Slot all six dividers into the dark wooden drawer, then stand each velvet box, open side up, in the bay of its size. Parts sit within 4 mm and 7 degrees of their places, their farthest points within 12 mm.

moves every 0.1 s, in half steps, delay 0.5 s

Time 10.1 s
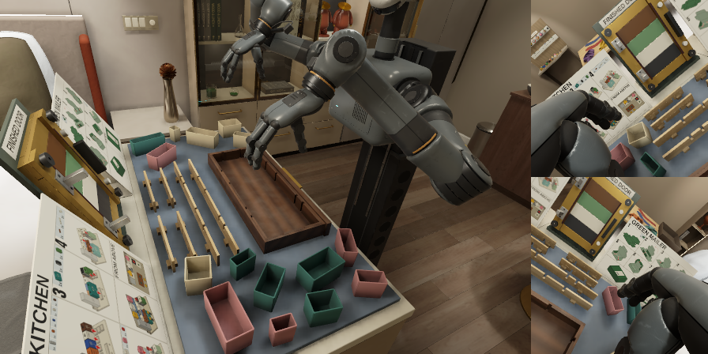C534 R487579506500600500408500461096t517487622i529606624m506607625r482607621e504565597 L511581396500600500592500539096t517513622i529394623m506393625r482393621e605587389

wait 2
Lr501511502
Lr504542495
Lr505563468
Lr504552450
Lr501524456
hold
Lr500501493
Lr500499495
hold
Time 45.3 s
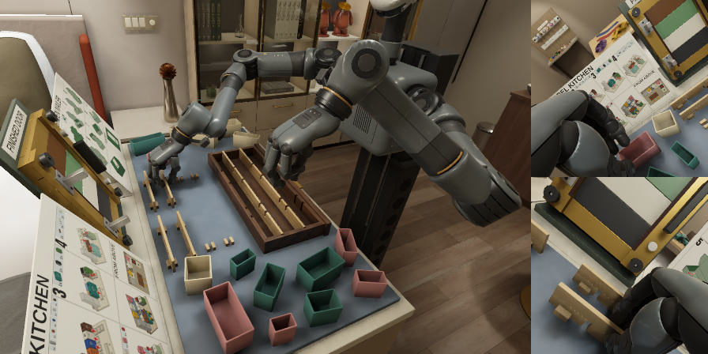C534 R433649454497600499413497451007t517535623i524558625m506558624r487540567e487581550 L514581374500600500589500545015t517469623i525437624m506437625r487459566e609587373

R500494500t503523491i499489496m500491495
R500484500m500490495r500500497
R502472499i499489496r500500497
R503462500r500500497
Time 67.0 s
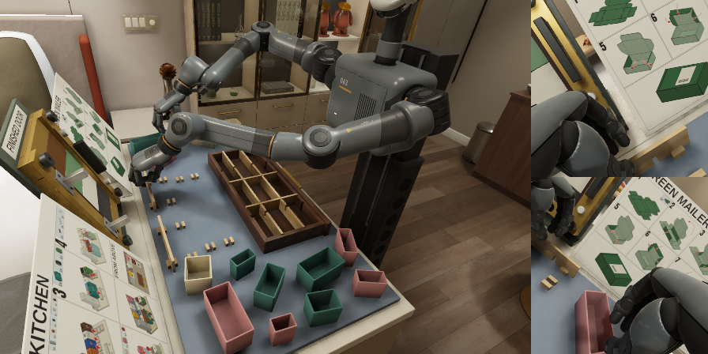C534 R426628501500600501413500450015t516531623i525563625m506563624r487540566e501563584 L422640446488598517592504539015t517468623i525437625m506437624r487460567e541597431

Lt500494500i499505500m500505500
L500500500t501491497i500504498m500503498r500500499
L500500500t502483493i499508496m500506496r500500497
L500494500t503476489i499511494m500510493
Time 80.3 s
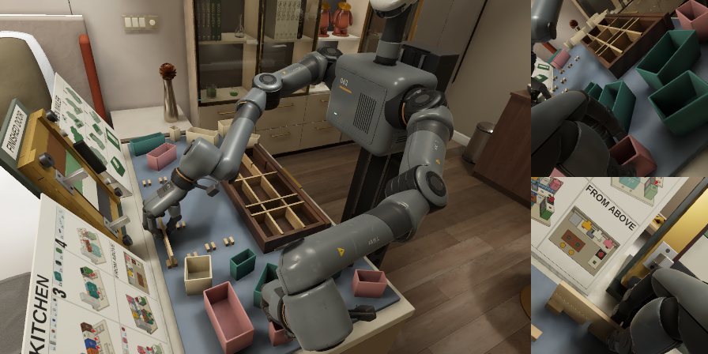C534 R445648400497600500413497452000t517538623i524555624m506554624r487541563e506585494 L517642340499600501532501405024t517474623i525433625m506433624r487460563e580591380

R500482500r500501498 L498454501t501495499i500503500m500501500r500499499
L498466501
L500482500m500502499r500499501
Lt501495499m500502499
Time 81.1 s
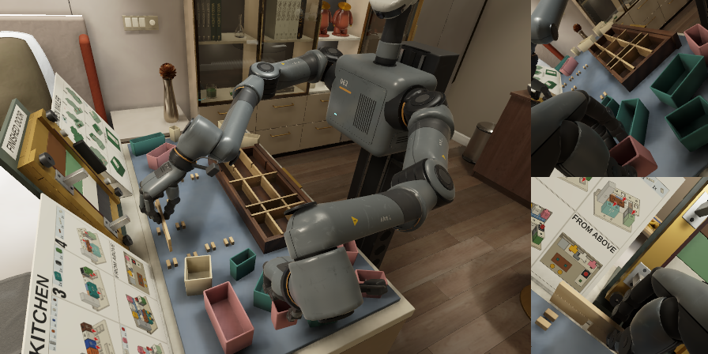C534 R445634400497600499413497452000t517538623i524555624m506554624r486542557e503578497 L517626340499600501532501405026t516475624i525433625m506432625r487459558e581587378

R511480522499488498500 Lt501490498i500505499m500504499r500499499
R518480539499480498500 Lt501488498i500506499m500505499r500499498
R528488554499472498500 Lt501489498r500499497
R535494563499466498500e453482602 Lt501491498
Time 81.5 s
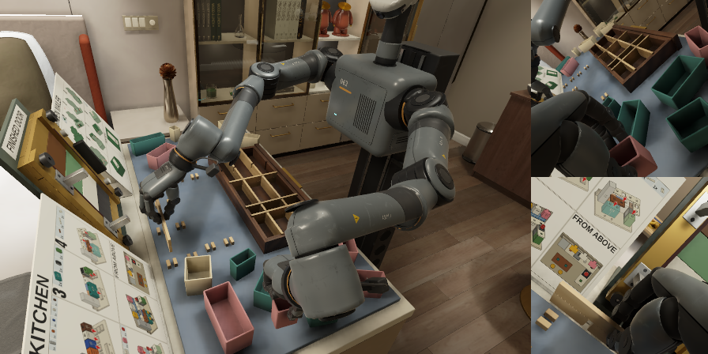C534 R445635400497600499413497452000t517538623i524555624m506554624r486543556e503578497 L517625340499600501532501405026t516476623i525433625m506433624r487458560e581586378

R539498568499462498500 Lt501493499i500505499m500503499r500499498
R539500568499462498500 Lt501495499i500504499m500502499r500500499
R539500565499462498500 Lt501496499i500503499m500501499r500500501
R538502567500462497500 Lt501497499i500502499r500501502
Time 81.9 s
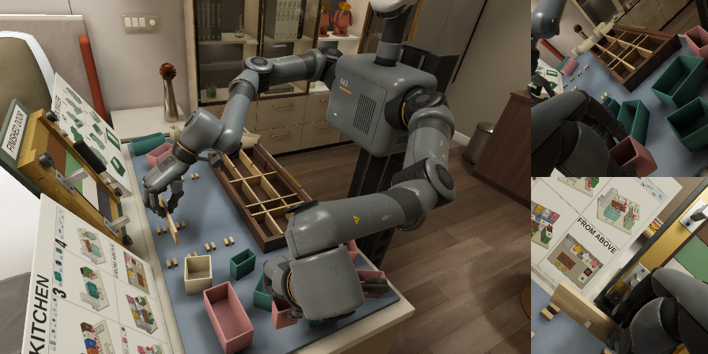C534 R448632404497600499417497444000t517538623i524555624m506554624r486543556e496575506 L517626340499600501532501405025t516475623i525433625m506433624r487458560e581586378

R538502567500462497500e495486580 Lr500501503
R538500567499462498500e500482576 Lt501494499i500503499r500501503
R539500565499462498500 Lt501490498i500505499m500504499r500500501
R538502567500462497500 Lt501485497i499507498m500506498r500499499
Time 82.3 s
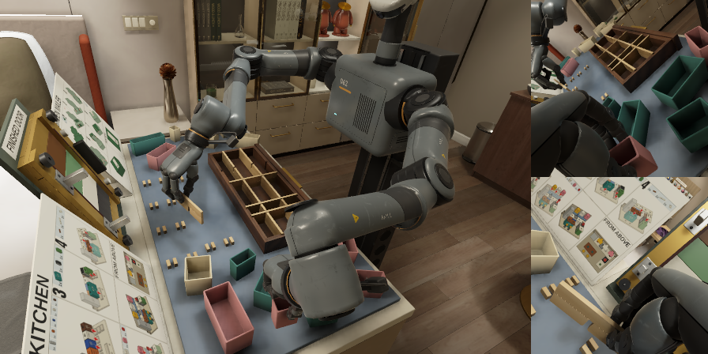C534 R455631417498600497434496425000t517538623i524555624m506554624r486542556e488573527 L517626340499600501532501405025t516475624i525434625m506433625r486457557e581586378

R538500567500462497500 Lr500499497
R536500565500462497500 Lt501487497
R538500567500460497500 Lt501489498r500500498
R538500567500462497500 Lt501490498i500506499m500505499
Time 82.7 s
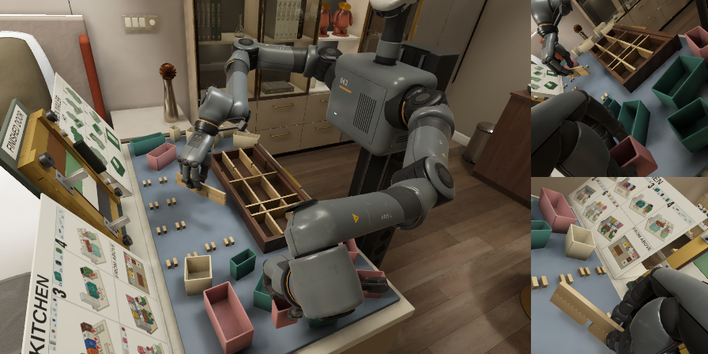C534 R463631431499600495457495410000t517538623i524555624m506554624r486542556e487570545 L517625340499600501532501405026t517476623i525433625m506433624r487459560e581586378

R539500565500462497500 Lm500504499r500499499
R538500564500462497500m500491496e519488543 Lt501491498i500505499
R536500565500460497500 Lt501492499i500504499m500503499
R536498565500462497500 Lt501494499m500502499
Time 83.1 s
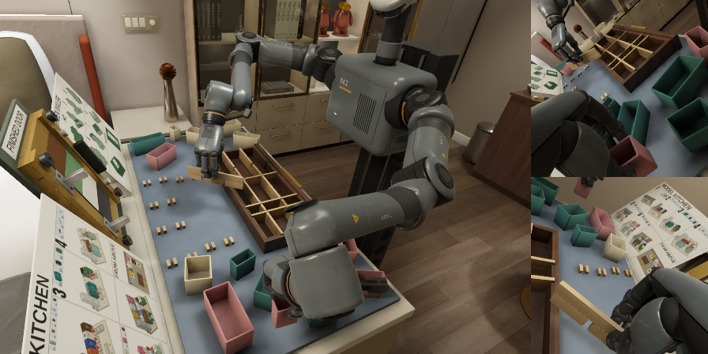C534 R472631446501600495484496401000t517538623i524555624m506554624r486542556e489568559 L517626340499600501532501405024t516474623i525434625m506433624r487458558e581586378

R538502564500462497500 Lt501495499i500503499r500501501
R534504562500464497500 Lt501495499r500501502
R531508557500466497500 Lt501496499r500501502
R523516540502476499500 Lt501494499
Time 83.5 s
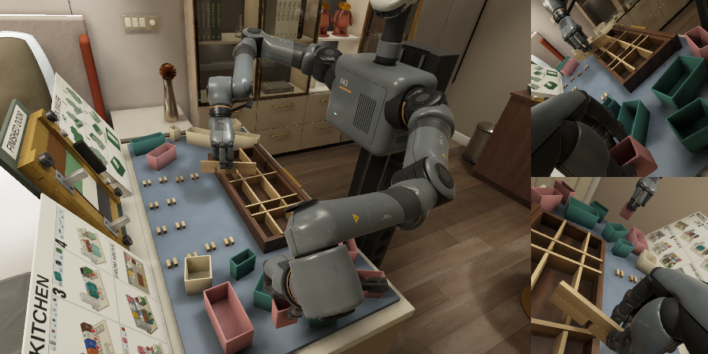C534 R480631460504600496512496401000t517538623i524555624m506554624r486543556e493566571 L517626340499600501532501405025t516475623i525434625m506433624r486457557e581586378

R515520524502484499500 Lt501492498i500504499m500503499
R505514511 Lt501490498i500505499r500500499
Lt501490498m500504499
Lt501490498r500499498
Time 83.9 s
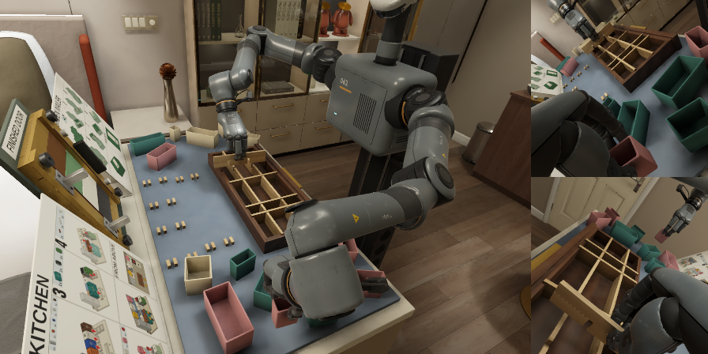C534 R487631474505600497538495408000t517538623i524555624m506554624r486542556e497565579 L517626340499600501532501405026t516475624i525433625m506433624r487458558e581586378

hold
R501500502
R501504502499500498500 Lt501491498
R500508500
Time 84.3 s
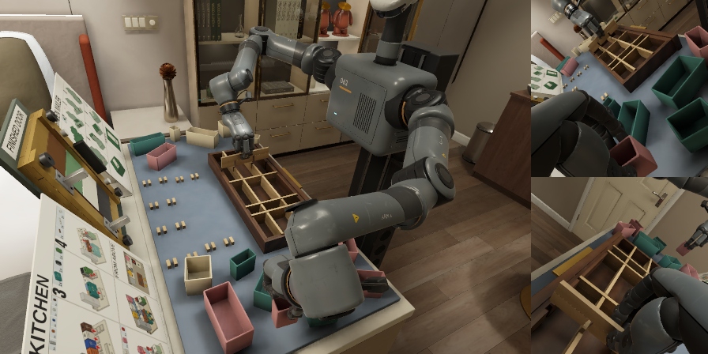C534 R491634480506600498550495413000t517538623i524555624m506554624r486543556e499566582 L517626340499600501532501405025t517475623i525434625m506433624r487458559e581586378

R499512498
R500512500
R497510500 Lt501492499
R497508500498500501500
R500512500496500505500
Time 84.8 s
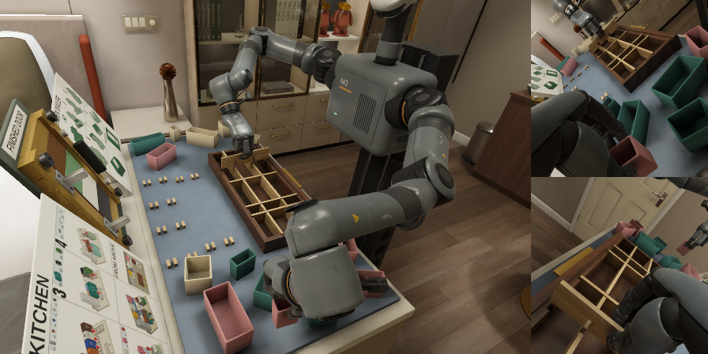C534 R491635480507600498550495413000t517538623i524555624m506554624r486543556e499567582 L517626340499600501532501405025t517475623i525433625m506433624r486457557e581586378

R501518502496500508500 Lt501492498i500504499m500503499
R504526502 Lt501493498m500502499
R503530500498500504500e499502498 Lt500495499i500503500r500501501
R503534500
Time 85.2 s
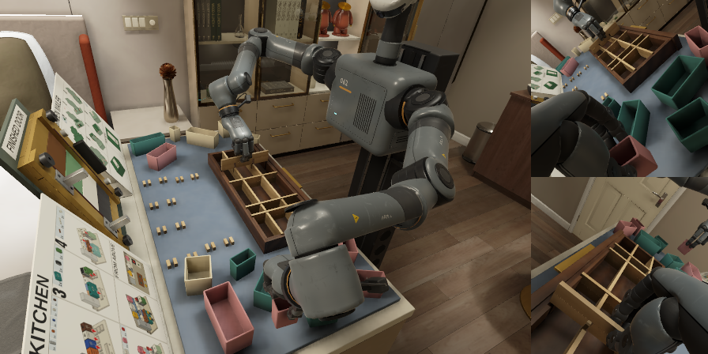C534 R491637480507600498550495413000t517538623i524555624m506554624r486542556e498568582 L517626340499600501532501405025t517475623i525433625m506433624r486457557e581586378

R501530502 Lt501492499i500504499m500503499
R501526502
R501518502 Lt501493499
Lt501494499i500503499m500502500
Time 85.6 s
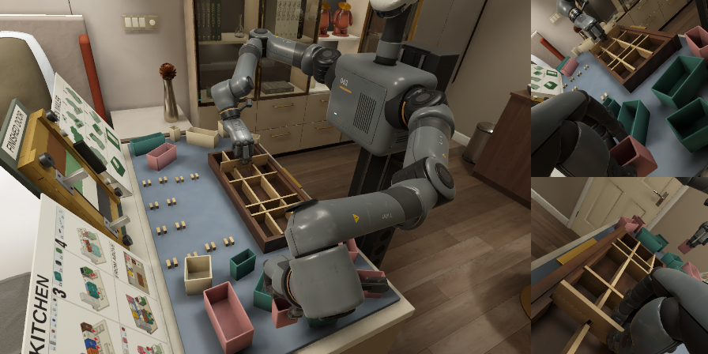C534 R491641480503600496550495414000t517538623i524555624m506554624r486543556e499569583 L517625340499600501532501405025t517475623i525434625m506433624r486457557e581586378

Lt500495499r500500501
hold
hold
R501504502t502510497i499493498m500495498 L500490514t501495499r500500501e525500490
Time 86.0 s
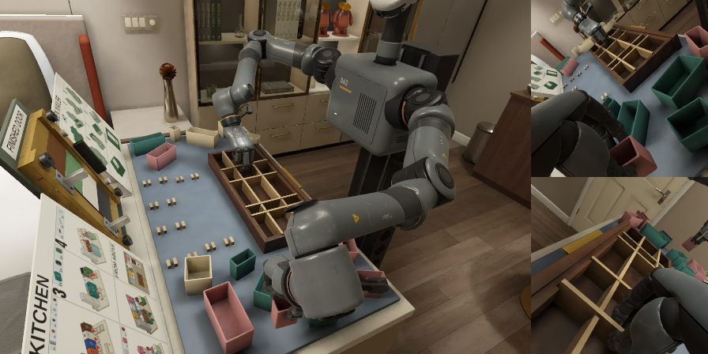C534 R491646480502600495550495414000t517538623i524555624m506554624r486542556e498570582 L517626340499600501532501405025t516475624i525433625m506433624r487458558e581586378

R501500502t500499500i500499500m500499500 L503482532500498500500e550506481
R501498502i500501500m500501500 L507484559e575518481
R501492502t500499500i500502500m500502500 L512488585501496502500m500502499e586528483
R501468502t500499500i500502500m500503500 L514492603501496502500t501494499
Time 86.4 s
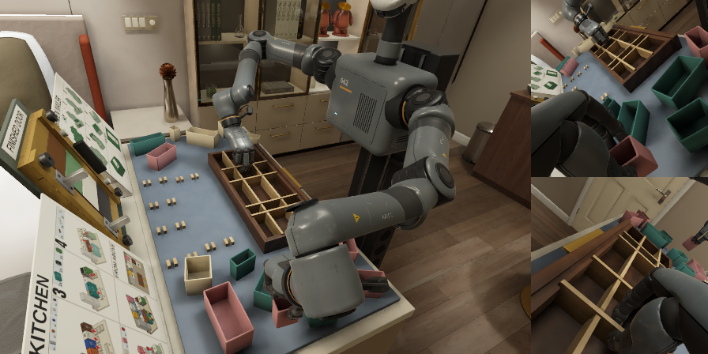C534 R491647480502600495550495414000t517538623i524555624m506554624r486542556e498570582 L517625340499600501532501405026t516475624i525433625m506433625r487458558e581586378

R496446501500502500500t500501500i500499500m500500499 L515494610501496502500
R477444502500508500500t500496500i500505500m500505500r500500501 L514498613501496502500t501493499m500503499
R452458502500516500500m500506500r500499505 L515500610501496502500i500504499r500500499
R424476503500526500500r500497506 L513500608503496500500
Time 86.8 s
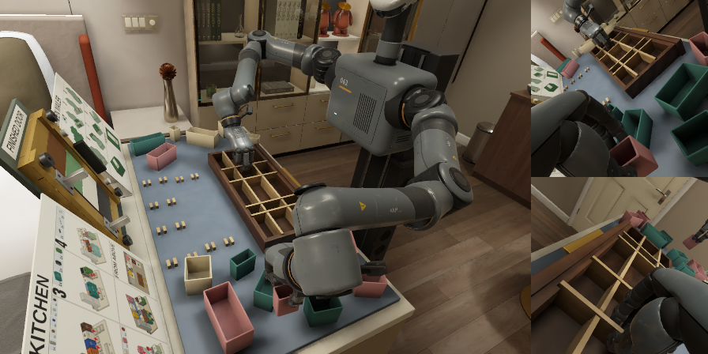C534 R491646480502600495550495414003t517536623i524556625m506555625r486543556e498570582 L518623347499600500533500405026t516475624i525433625m506433625r487458559e591588376

R404488502502534499500r500498507 L512500610503494500500
R394494502503536500500i500501500r500499505e492500489 L512500610r500500499
R392498503501536502500r500500504e488500484 L513498608501496502500
R392500503501536502500e488500479 L515498607501496502500m500502499
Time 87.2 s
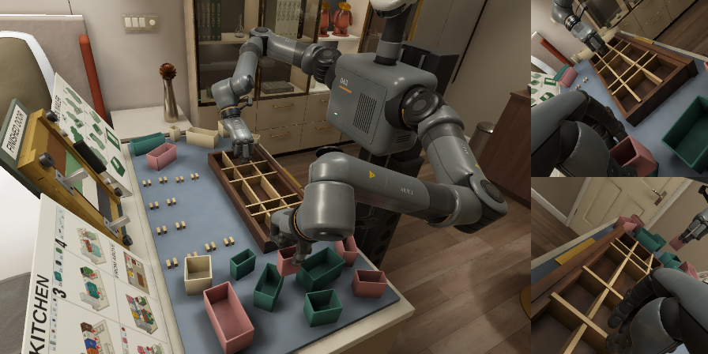C534 R489638480502600495548495412006t517535623i524558625m506557624r486543557e500567583 L521622369498600499535500406026t517475624i525433625m506433624r487458559e608593374

R395500504501536502500 L515500607501496502500t500494499i500503500e513500501
R393498505501536502500 L513500608501496502500r500500501e507498500
R393498505501536502500 L512500607501496502500
R392502503501536502500 L512504602501496502500
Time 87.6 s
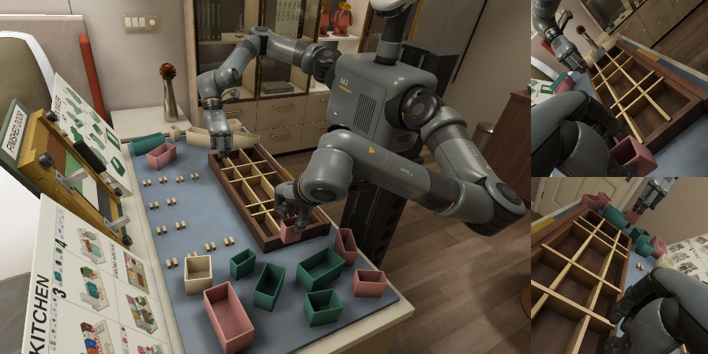C534 R470634481502600496527496404015t517531623i525562625m506563624r487540564e499566582 L523622392498600500539500408025t517475624i525433625m506433624r487458558e617594375

R394502502501536502500 L511508591501496502500t501496499i500503499r500500501
R401504502503534500500 L509514565m500502500
R411508502501532502500 L506516540500498500500t500497499i500502499m500501500r500501502
R434512500501524502500 L503512518t500495499m500502499
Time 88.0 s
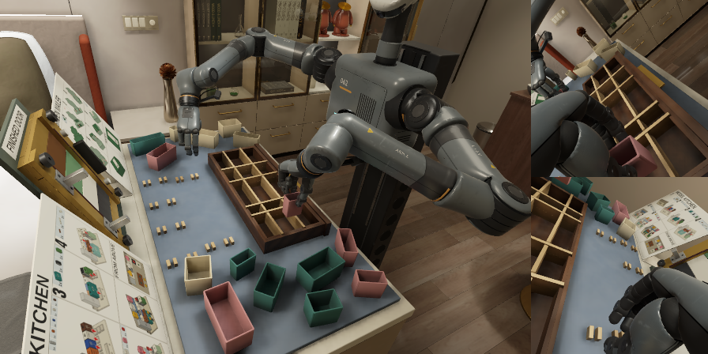C534 R447634482500600497501497400015t517531623i525563625m506563624r487540566e496567577 L526622415497600499541500409026t516475624i525433625m506433624r487458558e620594375

R458516500501514502500 Lt500493499i500503499m500503499
R481510501 Lt501490498i500505499m500504499r500499499
L500500500501500502500t501489498i500506499m500505499r500499498
Lr500499497
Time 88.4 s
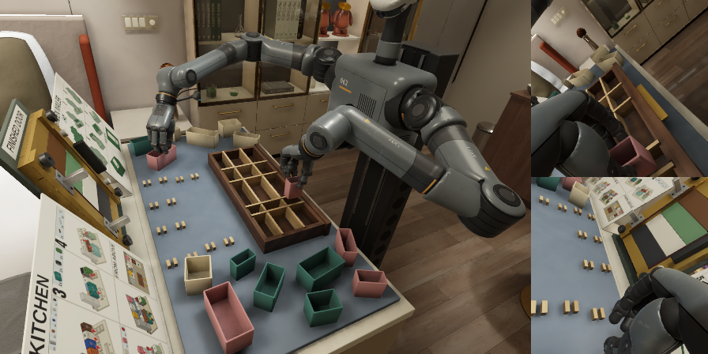C534 R424635483500600498475498403015t517531623i525563625m506563624r487540566e491570568 L528624435496600499544501410026t516476624i525433625m506433624r487458559e617596375

Lt501490498i500505499
R500502500 L502500499t501493499i500504499m500503499r500499498
R500514500 L500512497t501494499i500503499m500502499r500500499
R500526500t500502500i500497500m500498500 L499524498t501495499r500500501
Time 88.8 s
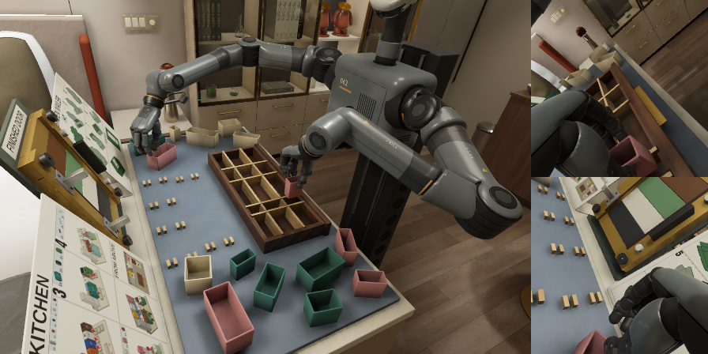C534 R414637483500600499463499407015t517531623i525563625m506563624r487540566e489573562 L528626437496600499544500410025t516475623i525433625m506433624r487459560e616597375

R500532500t500504500i499494500m500495500e497506492 L500530500t501496499i500502499r500501502
R500530500e498506497 L500532500t501495499i500502500r500501502
R498516501t500504500i499494499m500495500 L500538500t501493499i500503500
Rt500503500i499494499m500495500 L500542500t501490498i500505499m500504499
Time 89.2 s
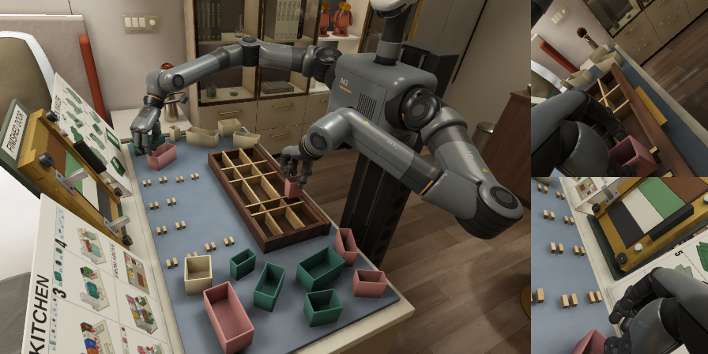C534 R414637483499600499463499407015t517531623i525563625m506563624r487540566e489573562 L529626437496600499545501410025t516475624i525434625m506433624r486457557e617597375

Rt500503500m500495500 L502536499r500499499
Rt500504500i500499500m500495500 L502526499t501492499m500503499r500499498
Rt500504499i500499499m500499499 L501514502t500493499i500504499
Rt501510496i500496498m500497497r500500497 L500506500t500494499i500503499
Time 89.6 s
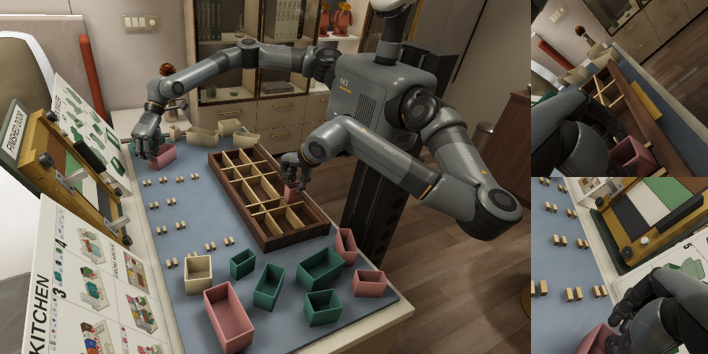C534 R414643483499600499463499407008t517534623i524558625m506559624r487540566e489574561 L528632437496600499544501410026t516476624i525433625m506433624r487458559e618599376

R500492500t502514494i499493497m500495496 L500504500i500502500
R500482500r500500497 Lt501495499m500502500r500501501
R500466500i499492497r500500497 Lr500501502
R500454500r500500497 Li500501500
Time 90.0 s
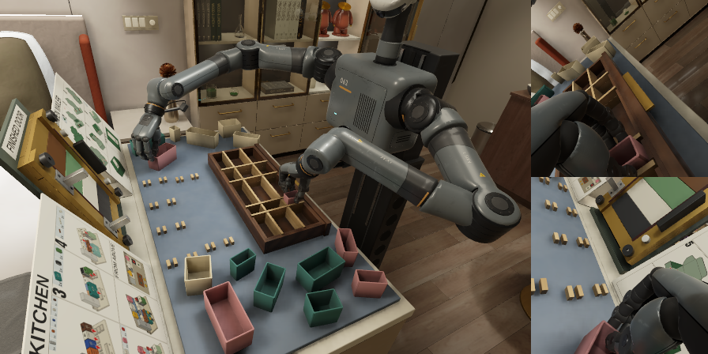C534 R414644483499600499463499407001t517537624i524554625m506553625r487540566e489575560 L528639436496600499544501410025t517475624i525433625m506433624r487458558e619601377

R500444500r500500497 Lt501495499m500501499r500500502
R502442499r500500497 Lt501496499r500500502
R500450500 Lr500501502
R499462498r500501498 Lt501495499r500501502
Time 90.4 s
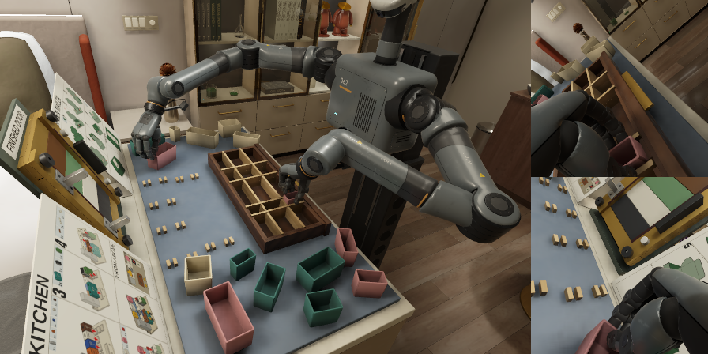C534 R414642483499600499463499407000t517539622i524554624m506553623r487540564e489574561 L528640437496600499544501410025t516476624i525434625m506433624r487458557e619602377

R499480498 Lt501491498i500502499m500502499r500500501
Lt501489498i500503499m500503499r500499498
Rm500495498r500501499 Li500504499m500504499
Lt501487497i500506499m500505498r500500497
